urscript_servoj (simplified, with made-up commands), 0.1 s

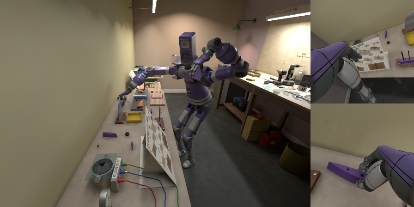R joints 112 42 -108 70 -126 50 -85, 689 -298 71, 17 19 -97, 75 -66 0, 15, tips 15 31 124, 24 61 125, 5 61 125, -10 40 60. L joints 57 113 12 109 114 -88 22, 348 379 475, 0 0 -100, -100 0 0, 96, tips 15 12 123, 21 -106 124, 4 -106 125, -13 -107 122. Torso joints 434. Base. Camera 1052 1067 698, -44 -79 -42, -87 49 1
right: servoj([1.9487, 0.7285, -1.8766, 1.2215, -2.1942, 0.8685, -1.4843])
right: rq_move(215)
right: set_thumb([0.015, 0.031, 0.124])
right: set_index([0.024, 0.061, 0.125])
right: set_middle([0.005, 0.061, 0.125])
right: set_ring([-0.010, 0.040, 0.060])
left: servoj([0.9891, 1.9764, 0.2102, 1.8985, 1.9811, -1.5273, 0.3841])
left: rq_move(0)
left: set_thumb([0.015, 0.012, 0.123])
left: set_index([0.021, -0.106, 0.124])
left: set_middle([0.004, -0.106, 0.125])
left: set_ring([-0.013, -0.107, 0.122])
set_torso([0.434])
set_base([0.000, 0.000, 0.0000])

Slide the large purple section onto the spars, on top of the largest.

right: servoj([2.0049, 0.7544, -1.8680, 1.3960, -2.2525, 1.0922, -1.2565])
right: rq_move(253)
right: set_thumb([0.017, 0.054, 0.116])
right: set_index([0.022, 0.051, 0.121])
right: set_middle([0.005, 0.051, 0.120])
right: set_ring([-0.010, 0.041, 0.057])
